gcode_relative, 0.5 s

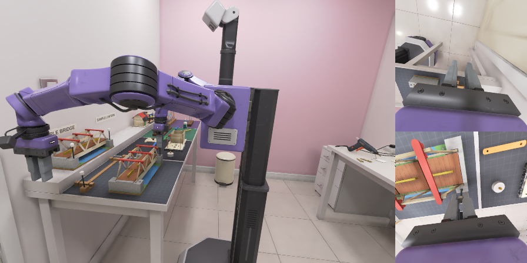R 374 -79 114, 3 0 -100, 5 -100 0, 13. L 560 420 162, 0 0 -100, 100 5 0, 21. Base. Camera 47 855 449, 13 -96 -25, -99 -14 5

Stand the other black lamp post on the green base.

T1 G91 G1 X-0.1 Y-0.4 Z-0.5 A0.0 B0.0 C0.0 S25.4
